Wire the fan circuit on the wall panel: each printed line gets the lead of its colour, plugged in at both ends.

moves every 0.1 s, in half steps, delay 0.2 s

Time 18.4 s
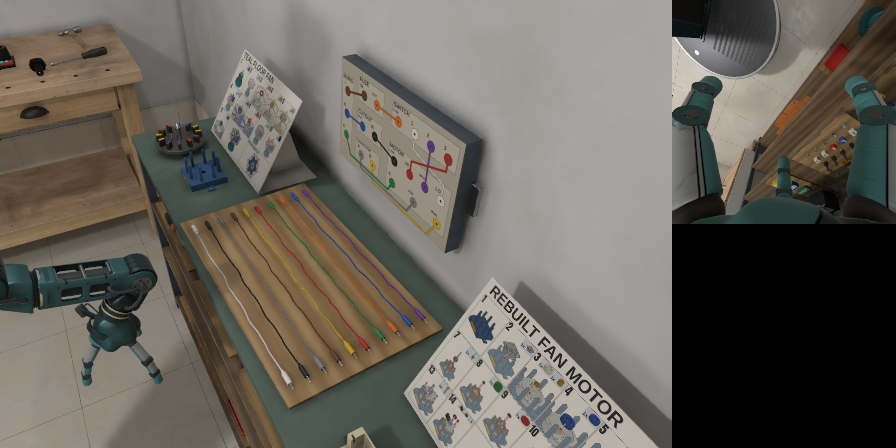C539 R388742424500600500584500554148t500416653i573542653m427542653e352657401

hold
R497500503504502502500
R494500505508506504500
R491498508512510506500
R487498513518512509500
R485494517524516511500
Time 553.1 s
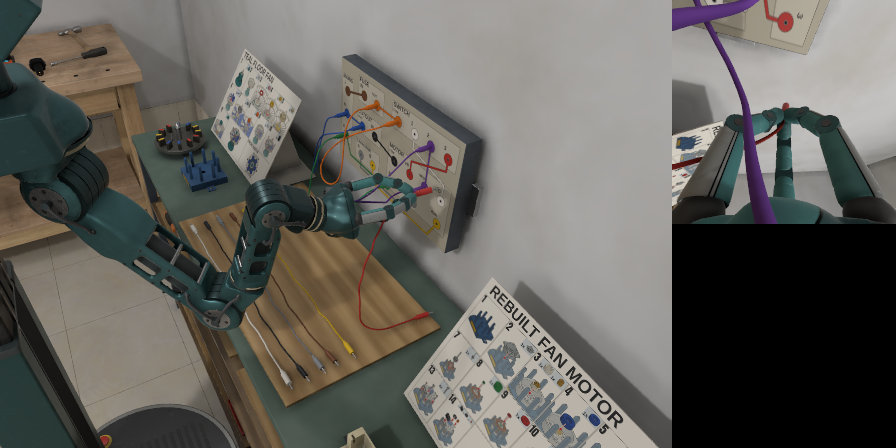C539 R530637434597484518491407465002t500491653i507504653m491505653e447690421

R496522488537510504500
R493522488535514502500
R493522488535516502500
R491522489535516502500
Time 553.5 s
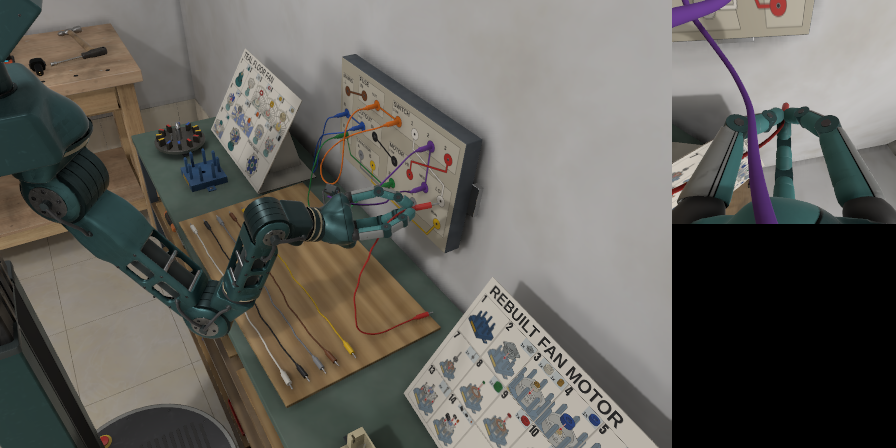C539 R529642431598483509491419441002t500491653i507504653m491505653e441694420

R491522489535516502500
R493522488535516502500
R493522488534516504500
R492520491530514502500
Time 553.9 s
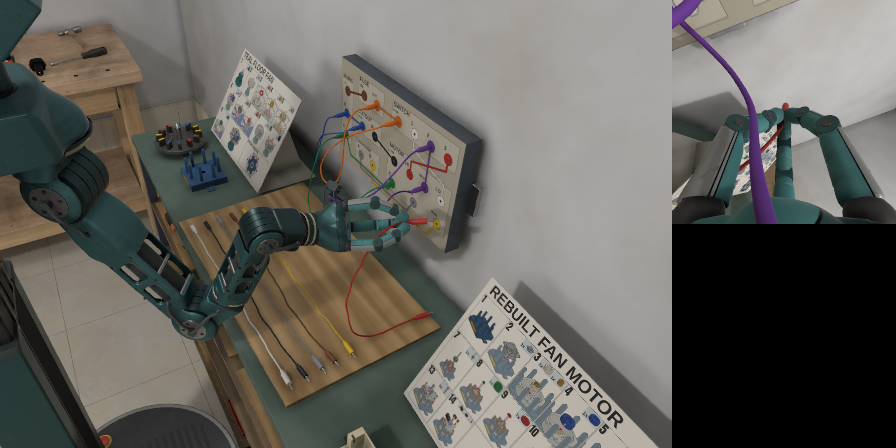C539 R528646428598484493484437424002t500491653i507504653m491505653e434700423

R494516492527512501500
R497512493521508501500
R498508494514506501500
hold
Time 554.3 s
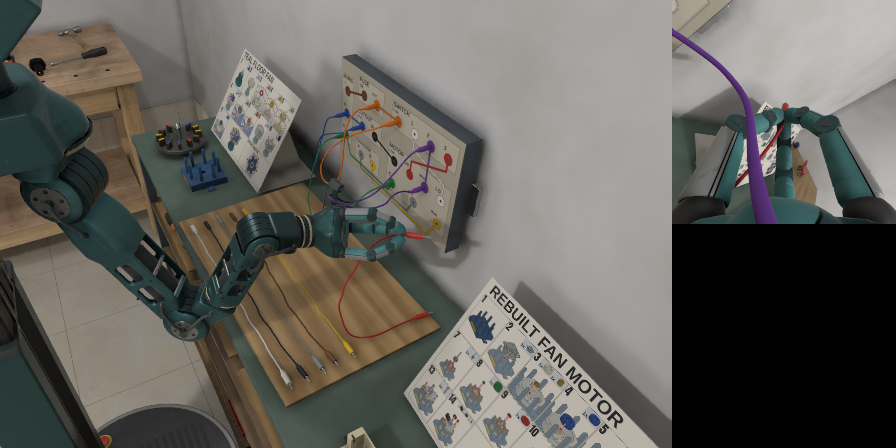C539 R526650426597488480477454414002t500491653i507504653m491505653e428703425

R499502498503502500500
hold
hold
hold
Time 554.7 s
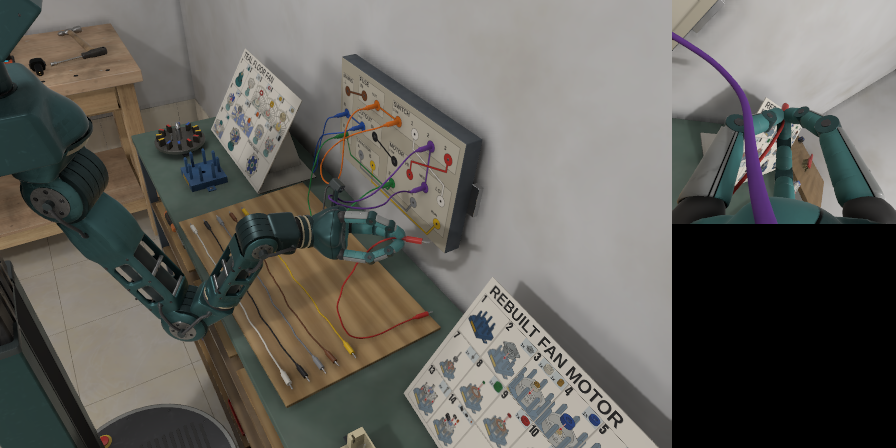C539 R526651425597490477475458412002t500491653i507504653m491505653e427704425

hold
hold
R497498497494504502500
R494494492488510504500
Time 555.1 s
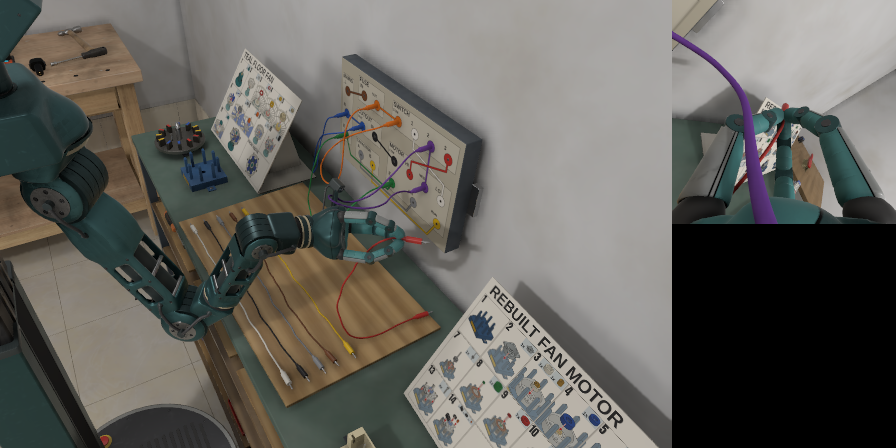C539 R526651425597490477475458413002t500491653i507504653m491505653e427704425

R488492489482514507500
R485490484479518509500
R483490483478520510500
R484488480476520509500
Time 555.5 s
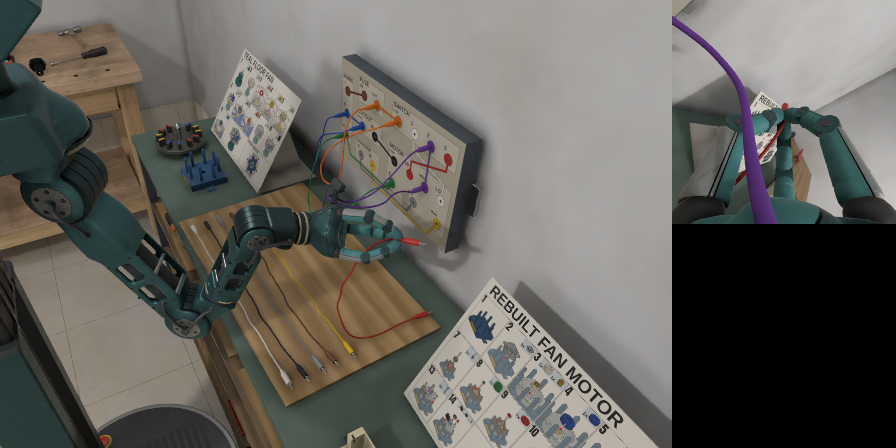C539 R524650423595491471471449419002t500491653i507504653m491505653e429703426

R485490481476520509500
R486488483476520509500
R487486487475518510500
R488484492472514510500
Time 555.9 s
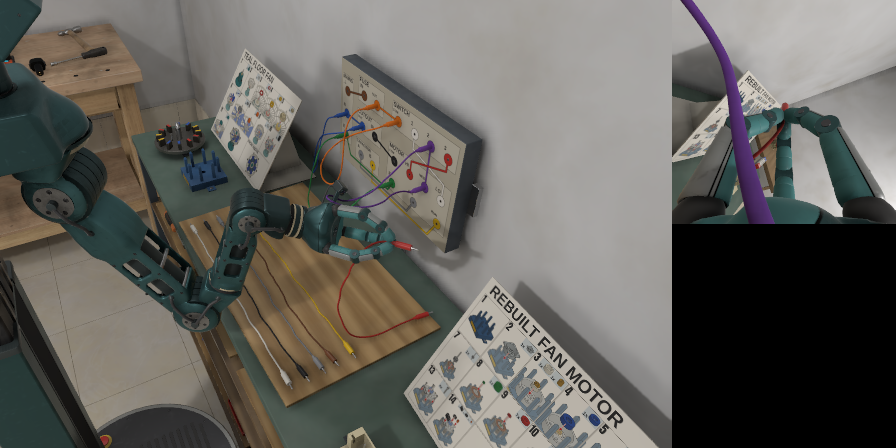C539 R521648419591492459464434434002t500491653i507504653m491505653e432701429

R491482495472512510500
R492480496472510510500
R493480495472510510500
R492480496470510511500
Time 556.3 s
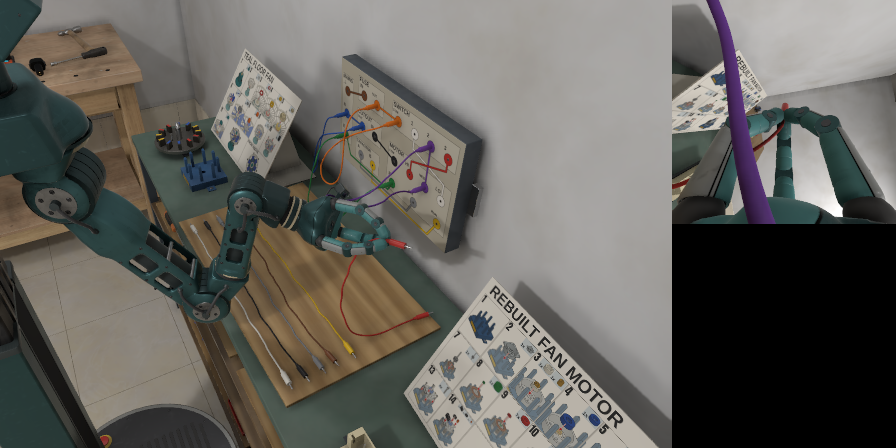C539 R518645417587490452464420452002t500491653i507504653m491505653e436698433

R494480499470508511500
R498482504470506511500
R501482504470504511500
R502482506470504514500
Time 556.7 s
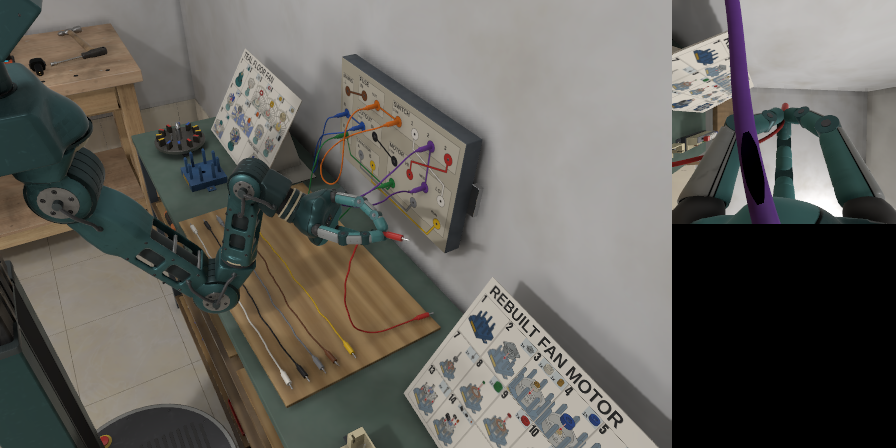C539 R517640416585486450469409472002t500491653i507504653m491505653e440695436

R501480507470504514500
R502482509472502513500
R504484512472500513500
R507486512470498514500
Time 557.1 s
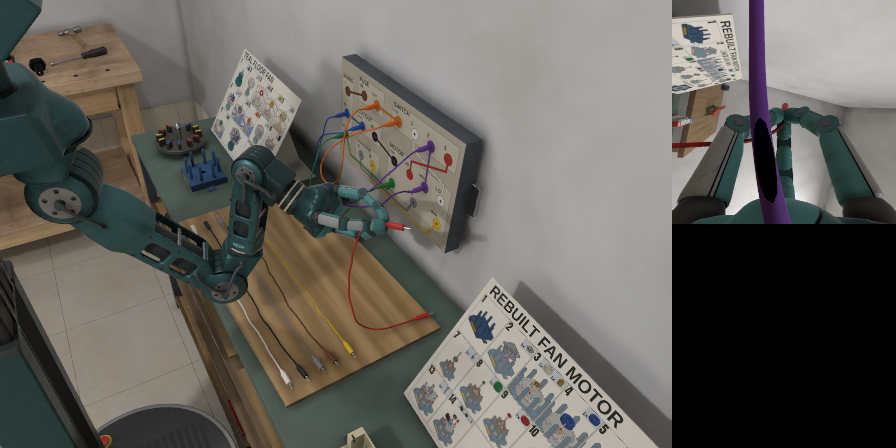C539 R517636417586484451478403493002t500491653i507504653m491505653e444692440

R509488514470496514500
R511492517473494514500
R511492520473494514500
R511492520471492515500
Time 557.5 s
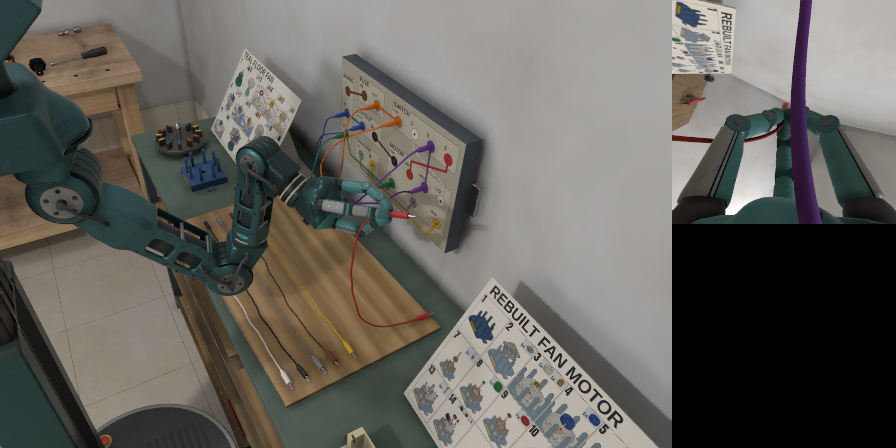C539 R519634420588483456488402514002t500491653i507504653m491505653e446689443

R511492517471492515500
R511492517473494514500
R511492517473494514500
R511492517474494513500
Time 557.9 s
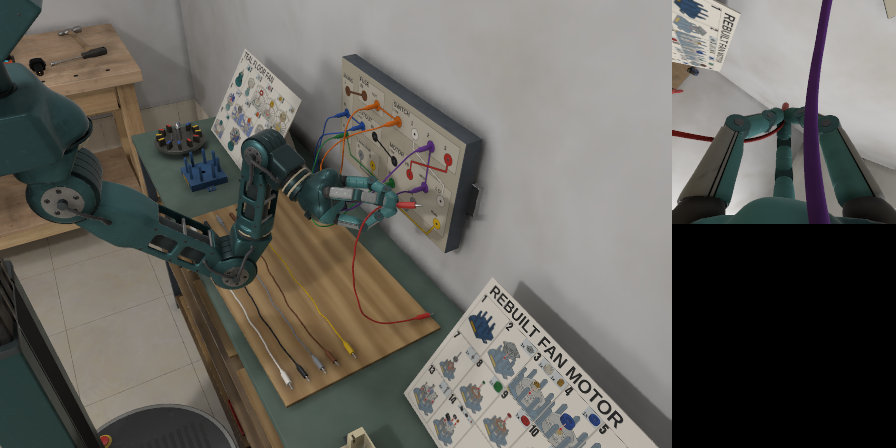C539 R521632424592486464498406533002t500491653i507504653m491505653e448687445

R509494514479494512500
R506496511483496508500
R502496506
hold
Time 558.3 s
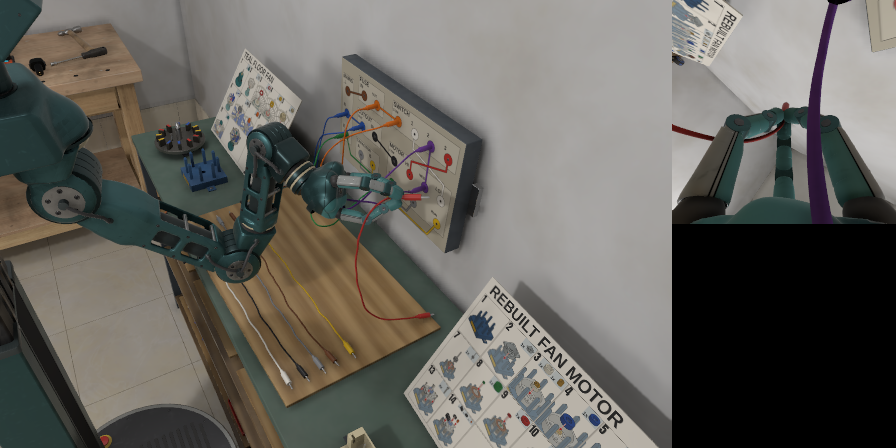C539 R524631428595490470506413548002t500491653i507504653m491505653e449684447

hold
R500500500
hold
hold
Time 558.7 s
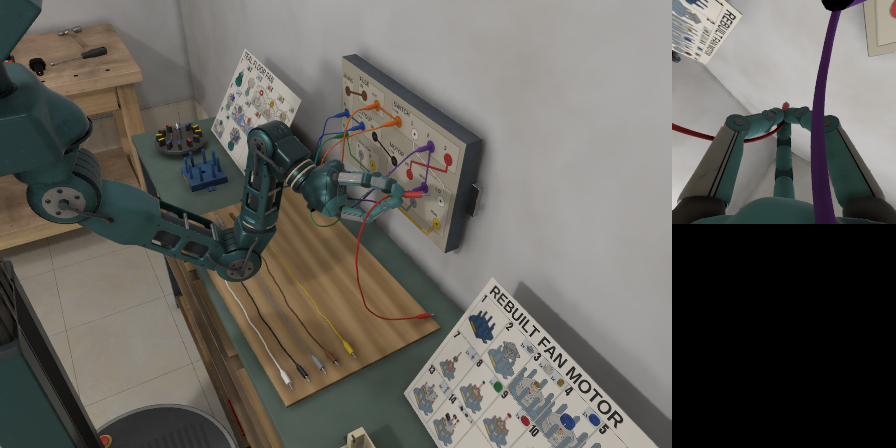C539 R524631428595489471506414550002t500491653i507504653m491505653e450684447

hold
hold
hold
R491502495
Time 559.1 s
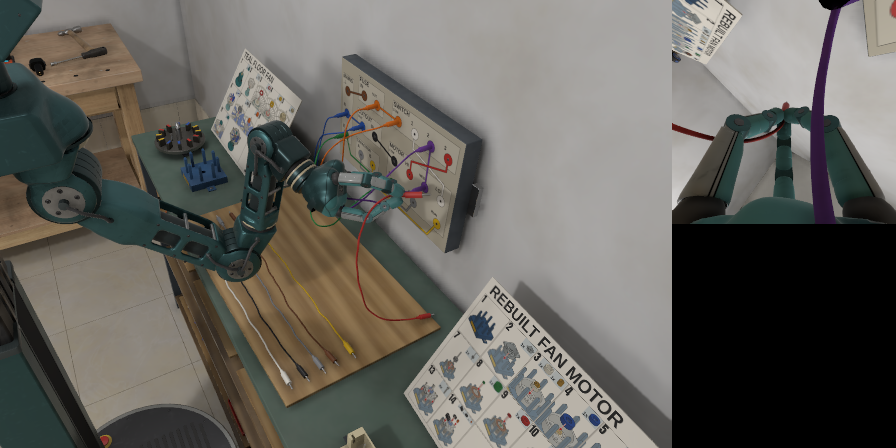C539 R524631428595489471506414550002t500491653i507504653m491505653e450684447

R481502489
R476502486
R479502486
R488502492
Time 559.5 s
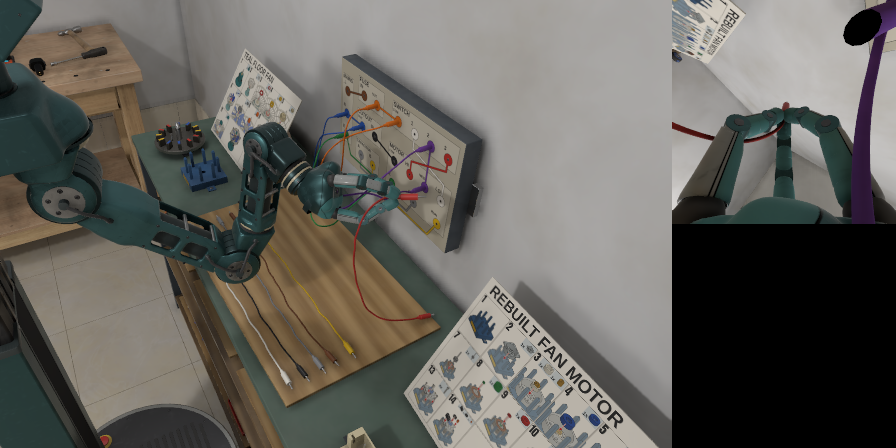C539 R521631427595489471506414550002t500491653i507504653m491505653e449685447

hold
hold
hold
hold
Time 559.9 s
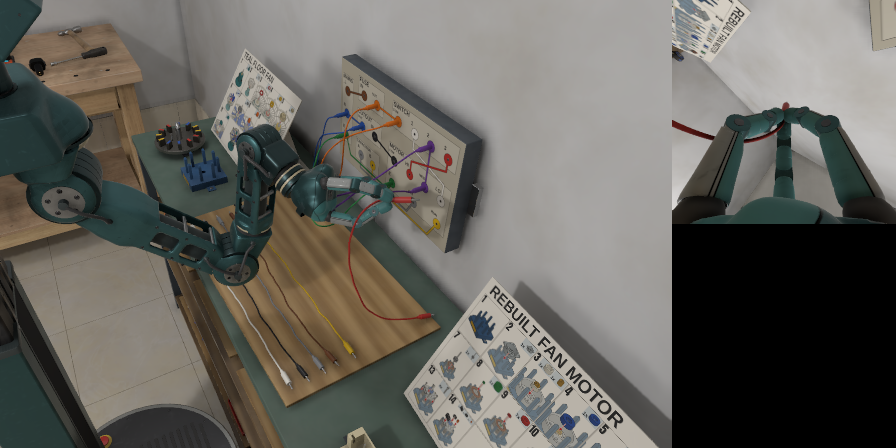C539 R519631426595489470506414550002t500491653i507504653m491505653e448686446

R504506492
R507514484
R509518480
R511518478
R509518480498498501500
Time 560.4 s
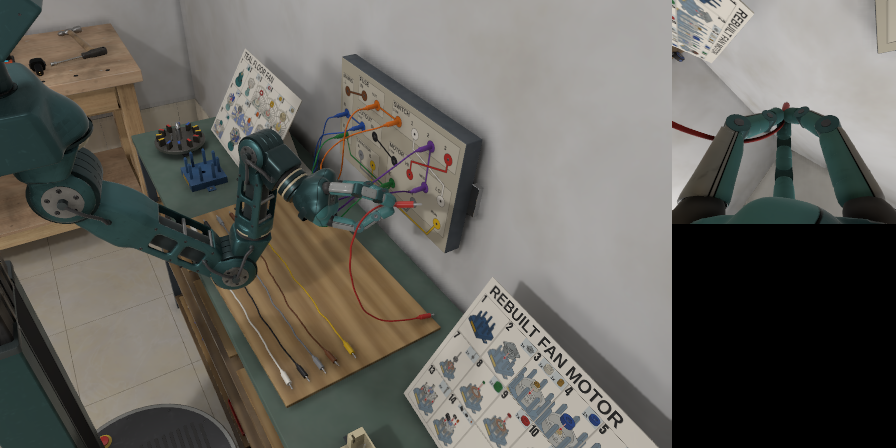C539 R520633424595489470506414550002t500491653i507504653m491505653e448687445

R508516481
R504508489
hold
hold
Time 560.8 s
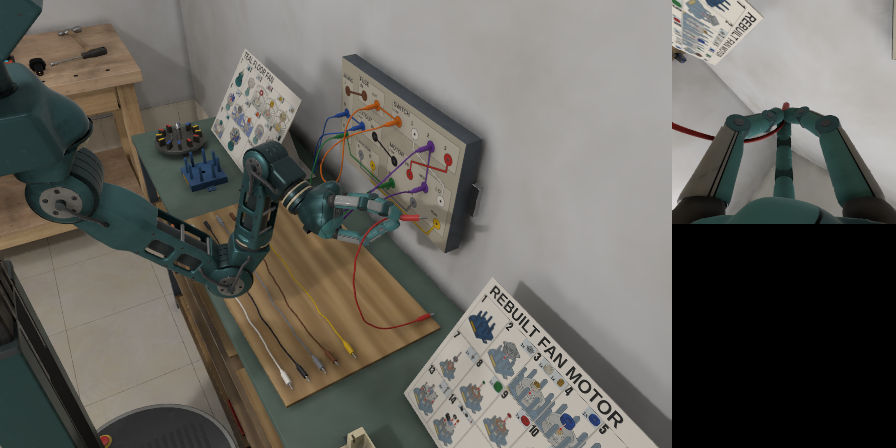C539 R523637420595490470506414550002t500491653i507504653m491505653e446689441

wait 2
R499500498
R499500498503496500500
R500502500507492499500
R501504502512488498500
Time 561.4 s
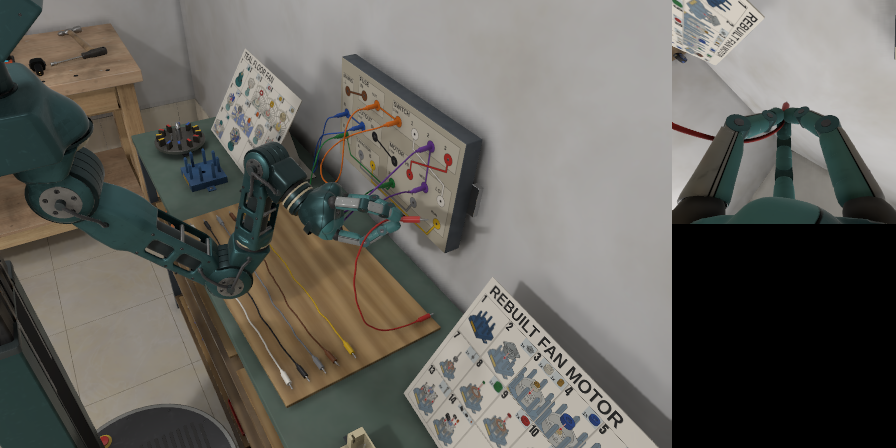C539 R523637420595490470506414550002t500491653i507504653m491505653e446689441

R505508503519486498500
R507510505526482497500
R509510505529478497500
R509512505530478496500
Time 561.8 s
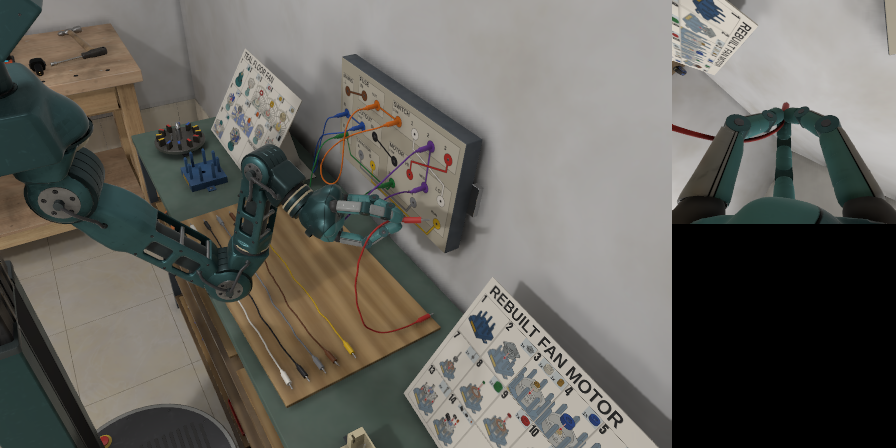C539 R524638420596491475502409542002t500491653i507504653m491505653e446689438

R509512505530478496500
R508512507532478495500
R509512508533478496500
R508516509533478499500
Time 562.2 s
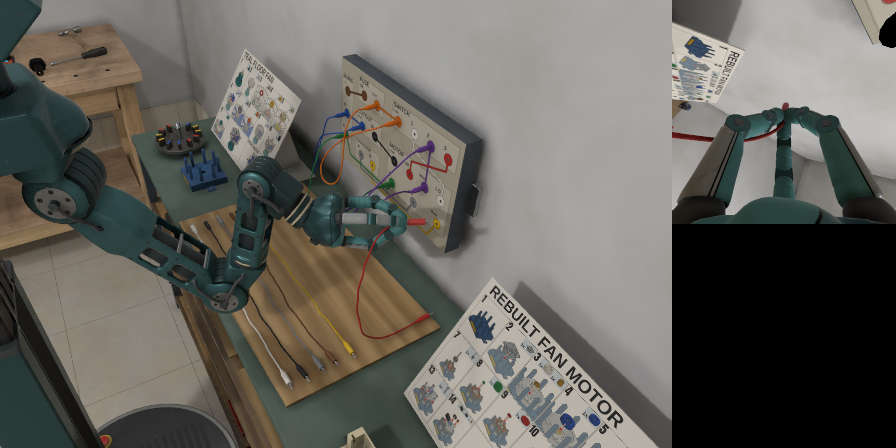C539 R526640422599491488494402521002t500491653i507504653m491505653e446691431

R507516512532480502500
R504518515534480504500
R503518516535480505500
R503520516533482506500
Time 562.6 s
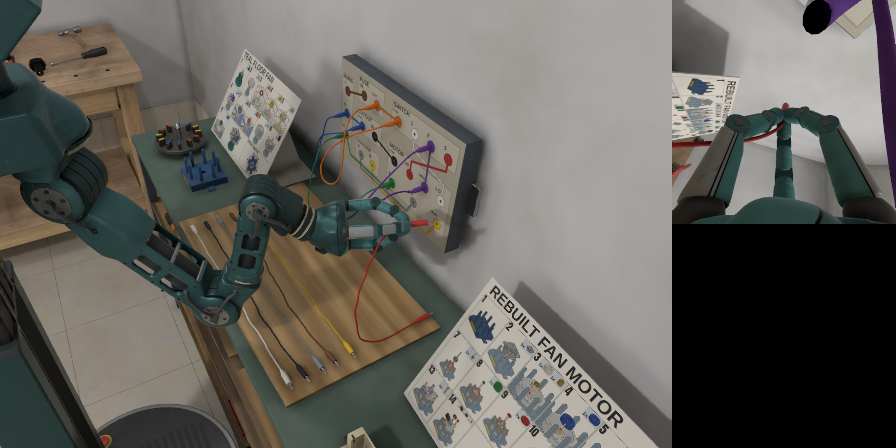C539 R527643424600491500491400496002t500491653i507504653m491505653e444692425

R503520516533482506500
R505520516535482505500
R505520516535482505500
R503520516533484506500
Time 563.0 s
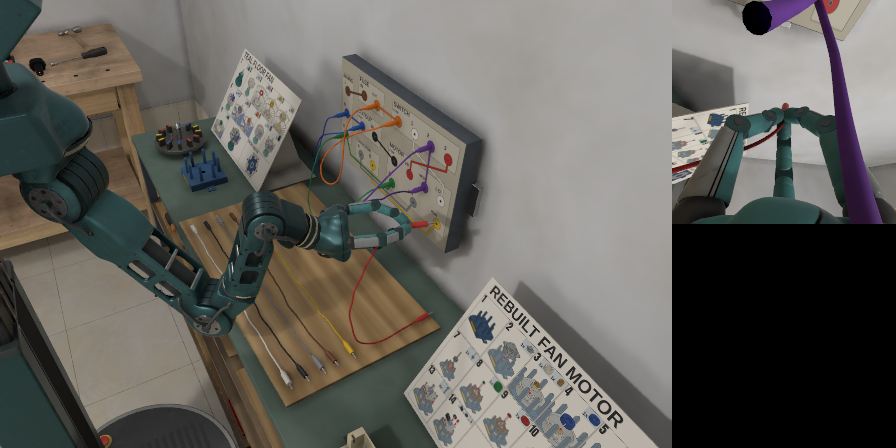C539 R528648428599493511496405470002t500491653i507504653m491505653e441694420

R501518517533484506500
R499520518535486508500
R499520518536488509500
R497520518536490509500
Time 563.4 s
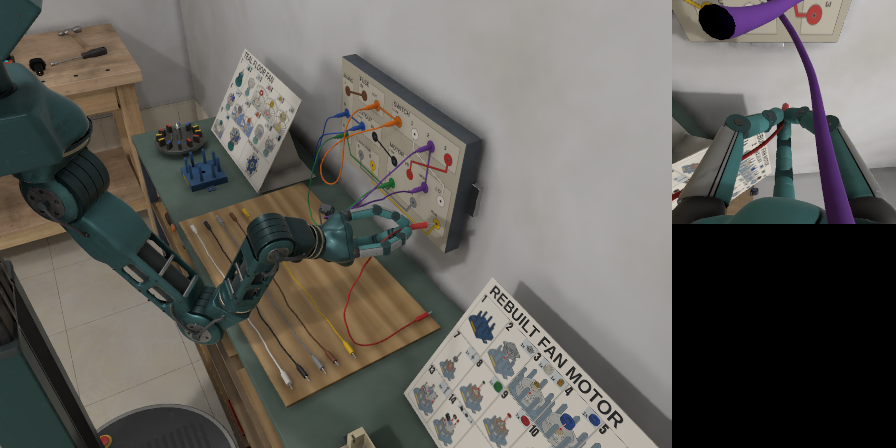C539 R529652431598492521505415447002t500491653i507504653m491505653e438696417

R497520518534490511500
R495520519536492512500
R495518519536492512500
R496520521536492512500
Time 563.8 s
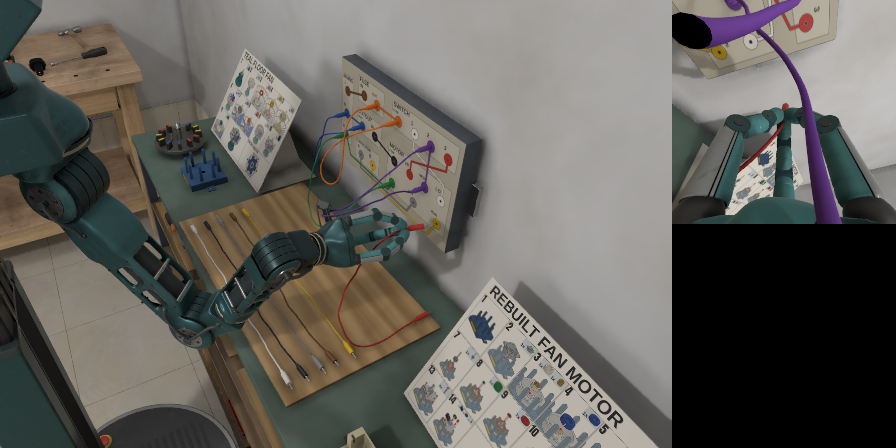C539 R529656435596493526515432428002t500491653i507504653m491505653e434699417

R496520521536492512500
R495522519536492512500
R495520519536494512500
R494518521537494514500
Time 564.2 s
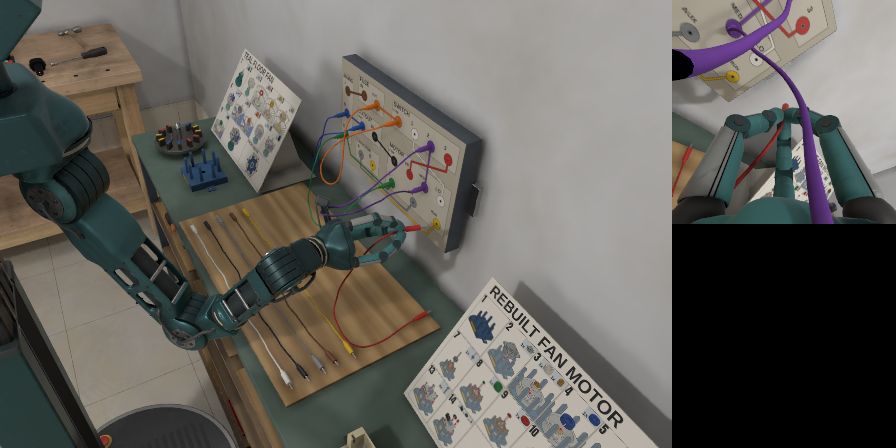C539 R528660440595493530524455414002t500491653i507504653m491505653e430701418

R492516522535494515500
R489516522534496516500
R488516523534498516500
R489514524534498516500
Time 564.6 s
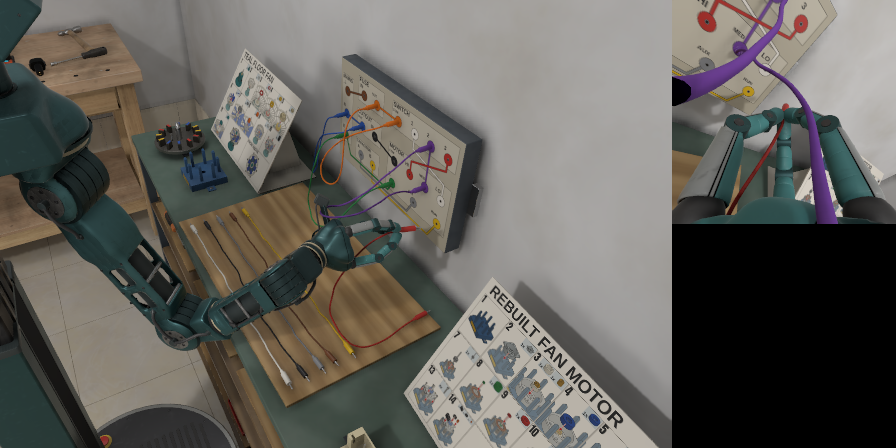C539 R527664444594494532531482407002t500491653i507504653m491505653e426704420

R489514524534496519500
R486514524534496519500
R486514524534498519500
R488514523534498519500
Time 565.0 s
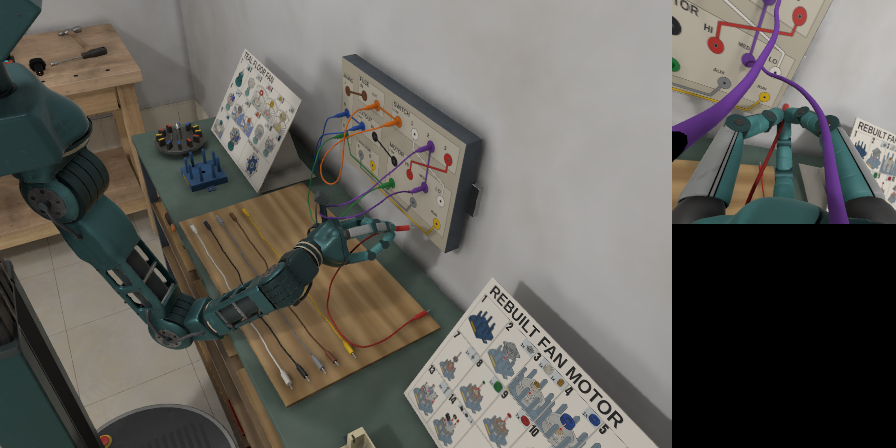C539 R525667449594498533533510406002t500491653i507504653m491505653e421706422

R488512523534498519500
R487514519532502520500
R484514515528508521500
R486516511525514524500
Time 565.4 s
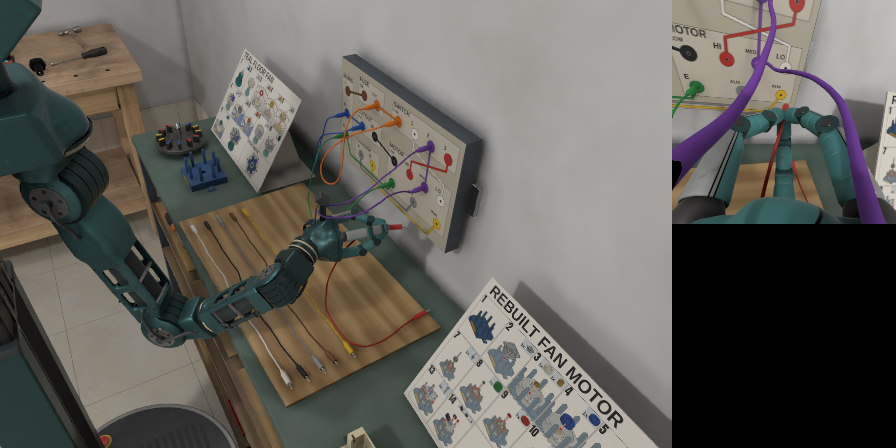C539 R522671454594502535531538413002t500491653i507504653m491505653e416708425

R486516509523516525500
R487516506521518526500
R485516504521520526500
R487514503519520523500
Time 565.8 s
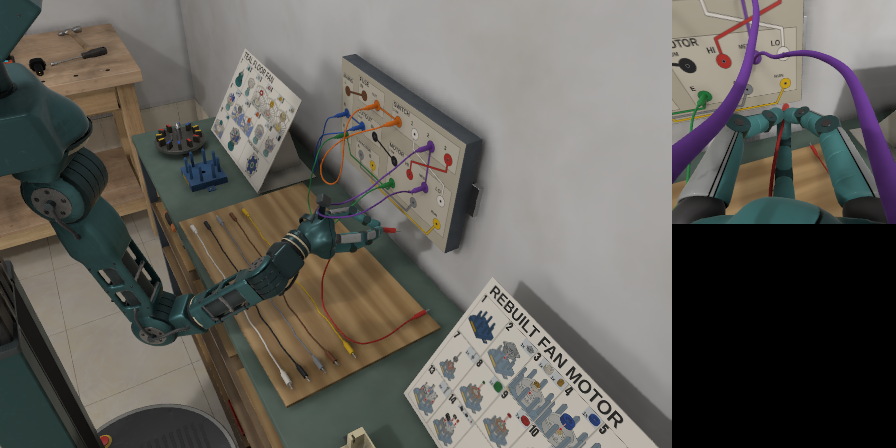C539 R519674457595512528516558420002t500491653i507504653m491505653e410710427

R490512503518516522500
R493508503514512517500
R493508503510510512500
R496506501505506509500
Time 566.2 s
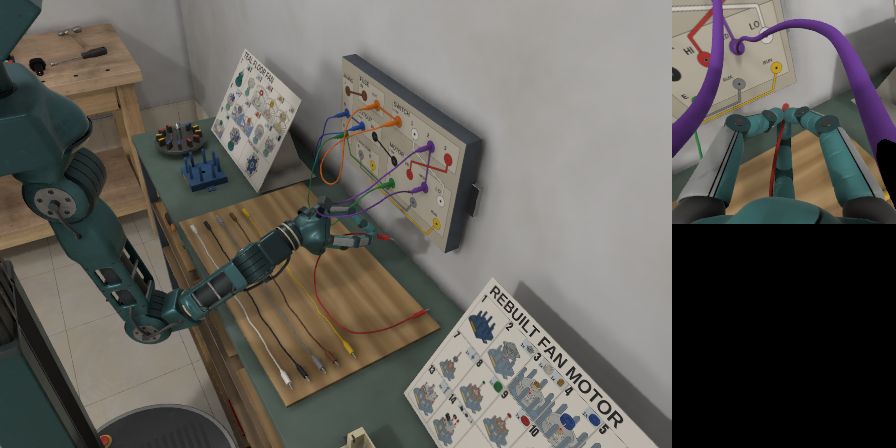C539 R517678457595525518495570429002t500491653i507504653m491505653e406711429

hold
R500500500501500502500
hold
hold
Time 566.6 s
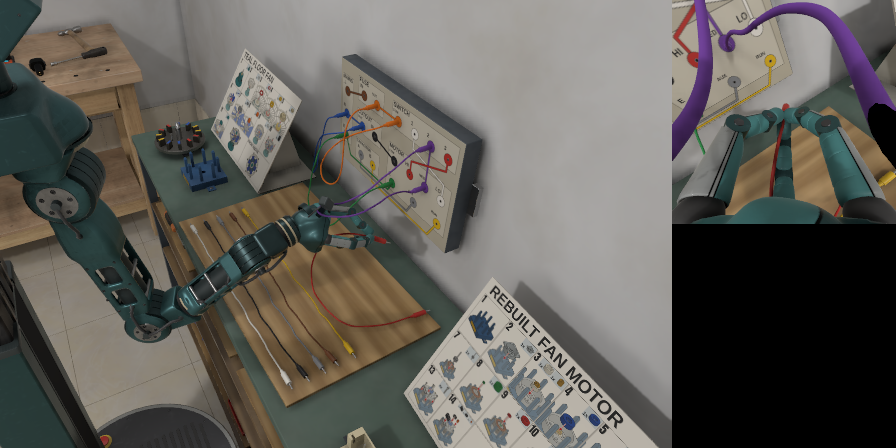C539 R516679457594531515487573433002t500491653i507504653m491505653e405711430

hold
hold
hold
hold
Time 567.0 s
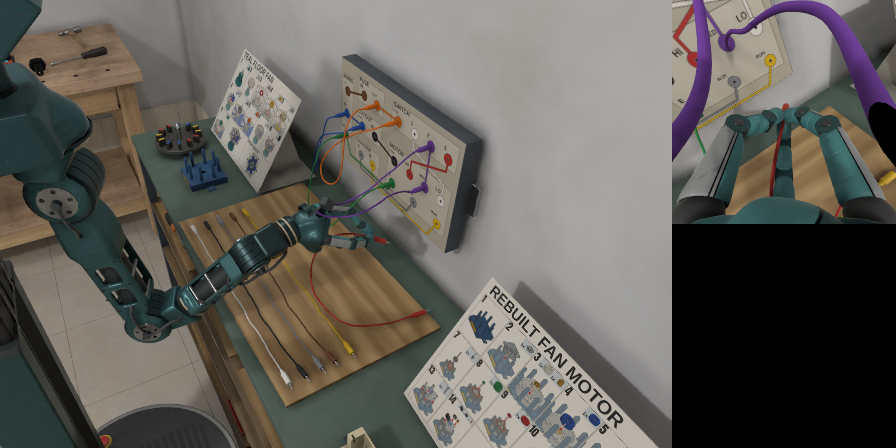C539 R516679457594531515487573433002t500491653i507504653m491505653e405711430

hold
hold
hold
R513502507499504506500
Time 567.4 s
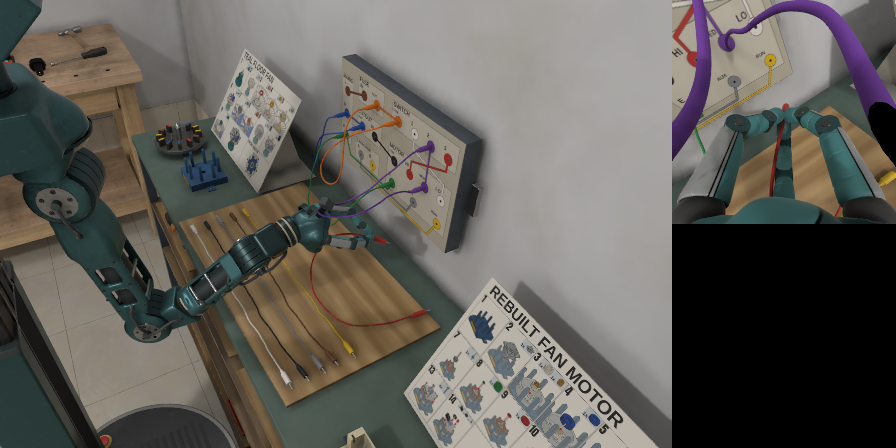C539 R516679457594531515487573433002t500491653i507504653m491505653e405711430

R527506514497510513500
R537510517494514521500
R535514515492516525500
R529514510491516528500
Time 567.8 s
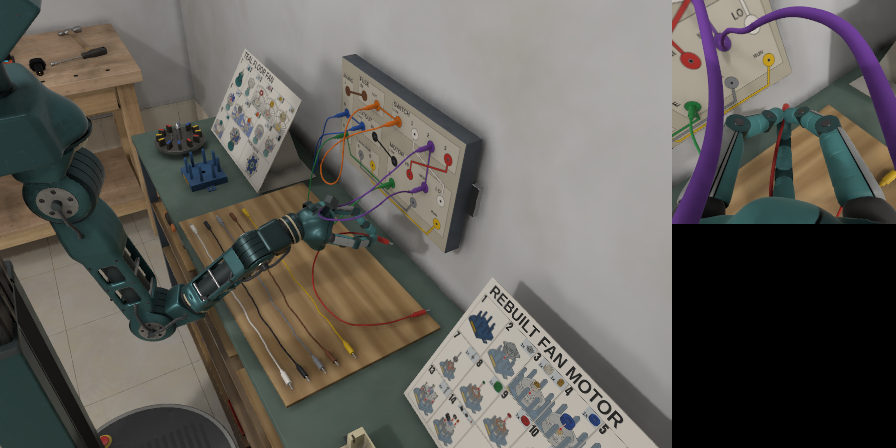C539 R518679459593535512482572433002t500491653i507504653m491505653e409710431

R519514505489516527500
R513512500489514522500
R510510500493510516500
R506506501496506511500
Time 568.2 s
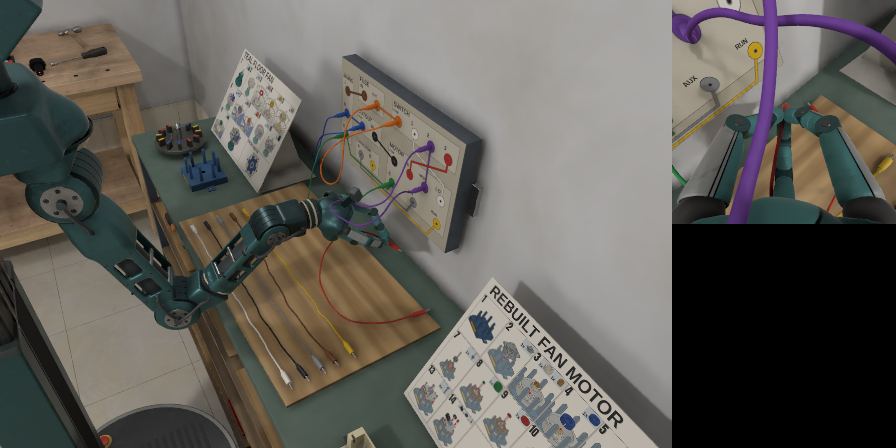C539 R524683460585552499461562432002t500491653i507504653m491505653e420707436

R503502500498502504500
hold
hold
hold
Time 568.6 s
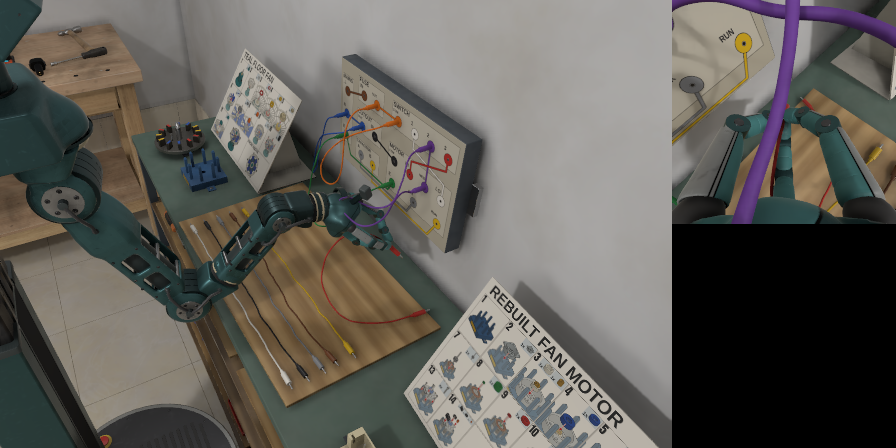C539 R526685460580559493453556432002t500491653i507504653m492505653e424705438

hold
R496500495497504503500
R492500491494508505500
R487500484489514509500
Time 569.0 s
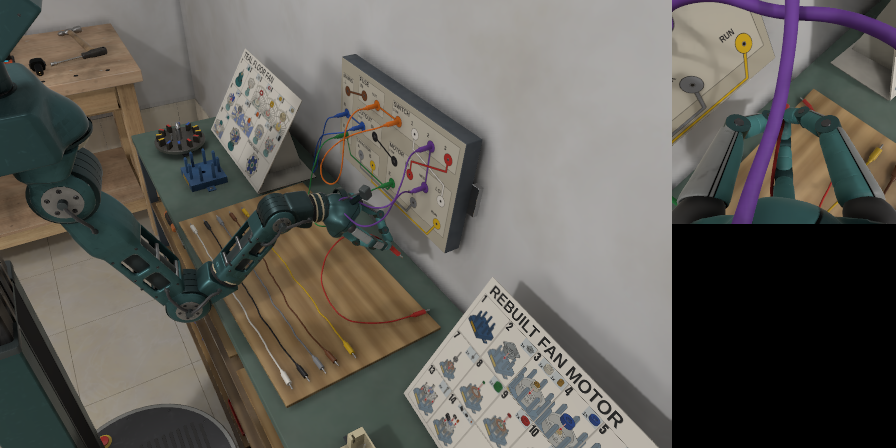C539 R526685460581559493453556432002t500491653i507504653m492505653e424705438

R485500479486518511500
R483502475484522513500
R483502473481526515500
R482504471481528518500
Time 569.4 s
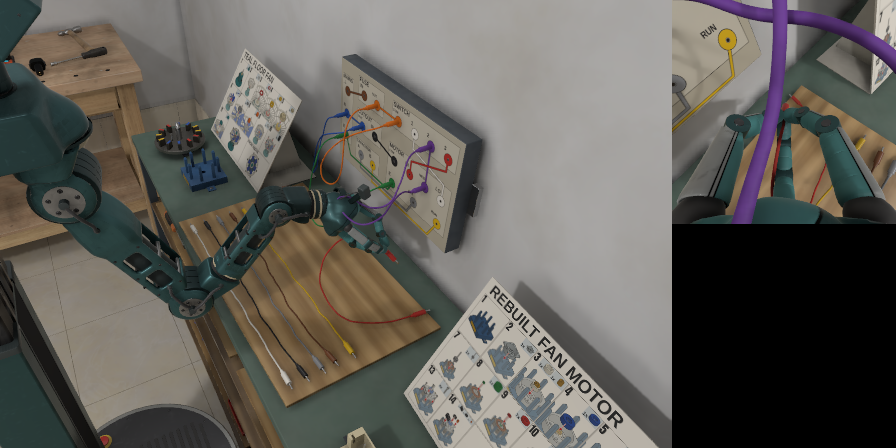C539 R523685457576562482444549433002t500491653i507504653m492505653e425704440

R480504472481528518500
R479504471481526518500
R477504475484526518500
R473506483490524523500
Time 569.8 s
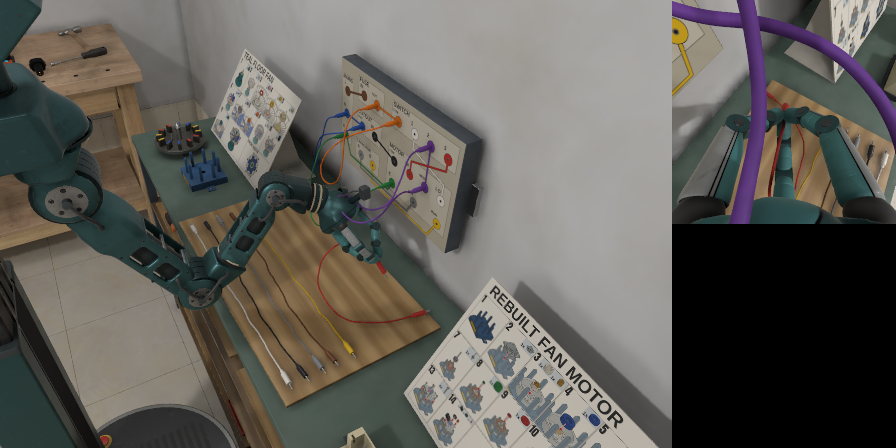C539 R519686450562567460427533440002t500491653i507504653m492505653e428701445

R468508495497522528500
R464512506504518530500
R462514513510516531500
R463512515512514531500
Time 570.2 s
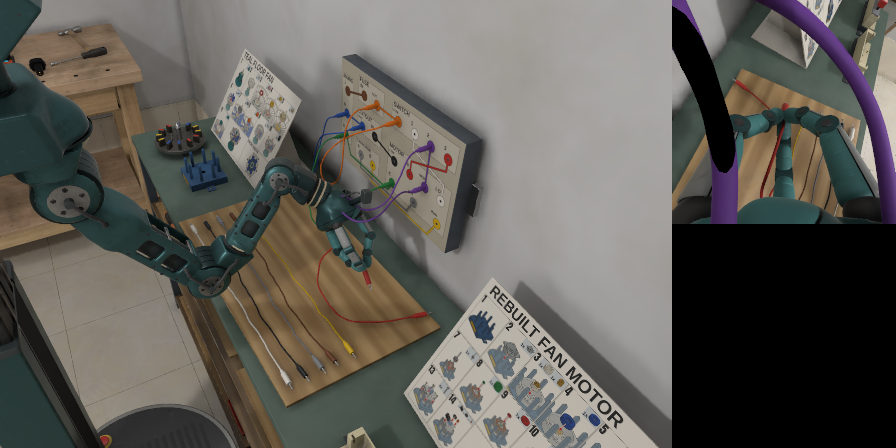C539 R512688446543572446413515452002t500491653i507504653m492505653e433697449

R464512516514512533500
R467520519517506530500
R472526523520498528500
R479528522519492523500
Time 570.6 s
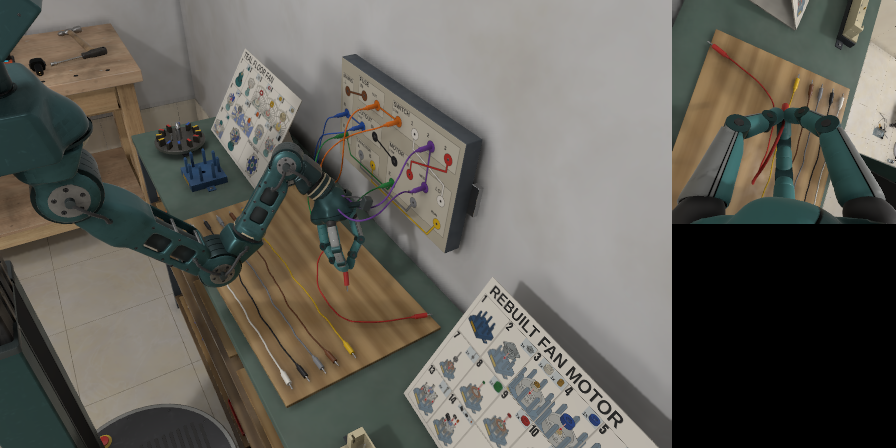C539 R504691449520584449407499462002t500491653i507504653m492505653e438692453

R487524519517488517500
R490520513514490511500
R493514511511492507500i500500499m502499499
R497508505505496503500t500502499
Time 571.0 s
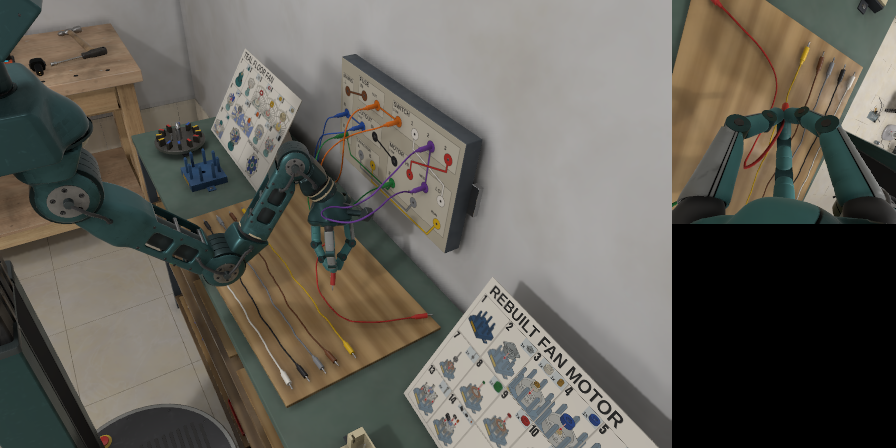C539 R499696454507592461410489457002t500491653i507504653m492505653e440692451

Rm504498498
Rt500503499
R500500500i498499500m502499499
Rt500504499
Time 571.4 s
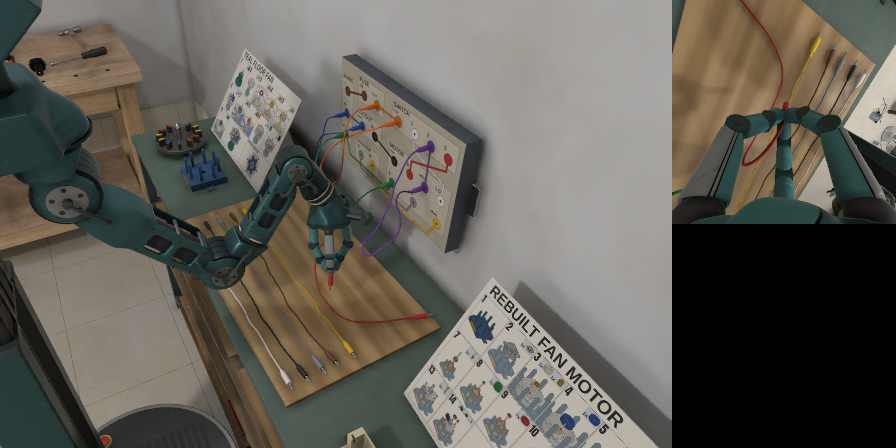C539 R498699456505594466412488454002t500491653i508505652m492505653e440692450

Rt500504498i497498500
hold
Rt500504497i497498499
hold
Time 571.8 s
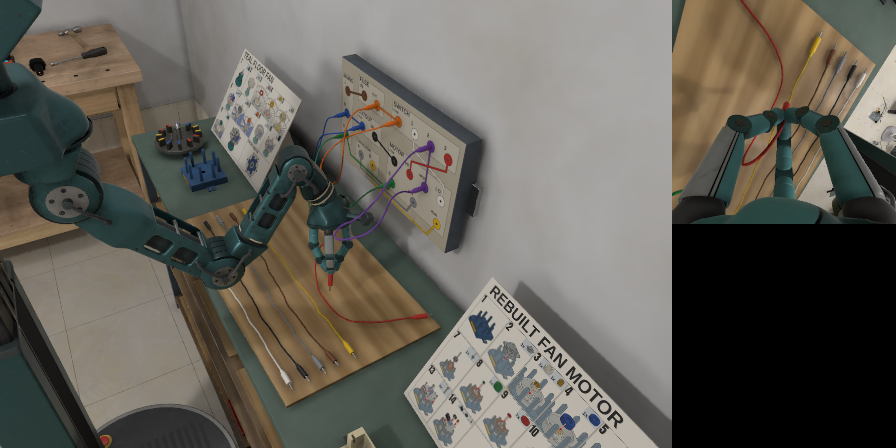C539 R498699456505594466412488454001t500492653i507504653m491505653e440692450

Rt500503497i497498498m502499499
Rt500501499i498499498
Rt500501500i499500499
hold
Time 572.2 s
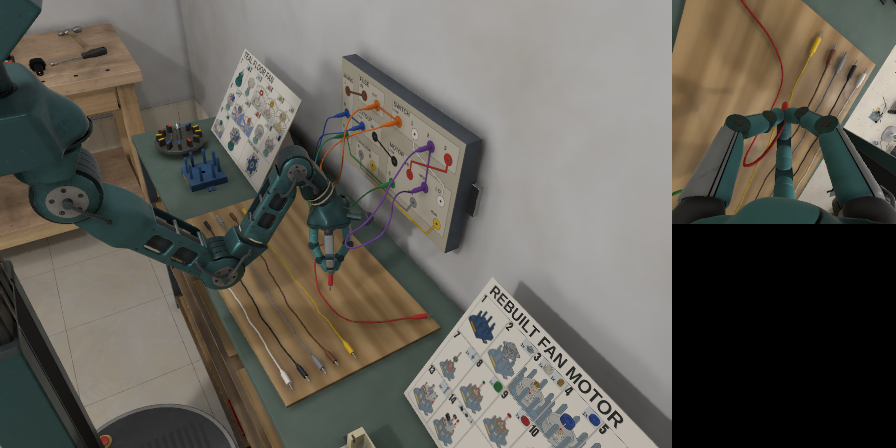C539 R498699456505594466412488454001t500491652i507504653m491505653e440692450

hold
hold
hold
Ri499500500
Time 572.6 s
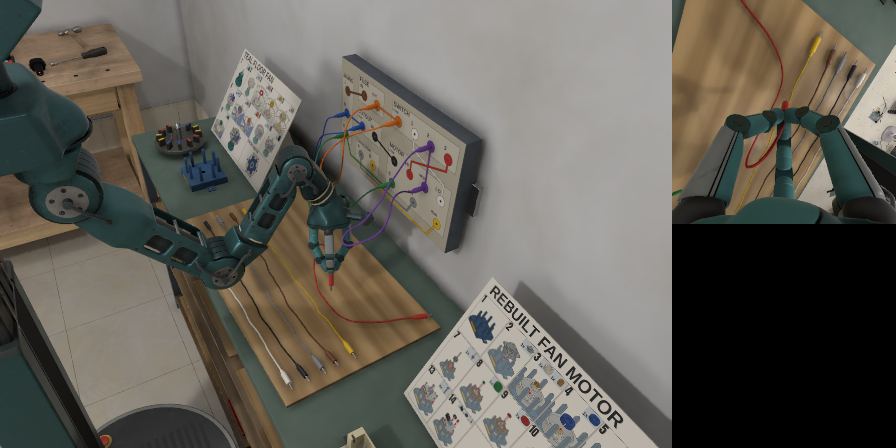C539 R498699456505594466412488454002t500491652i507504653m491505653e440692450

hold
hold
hold
hold
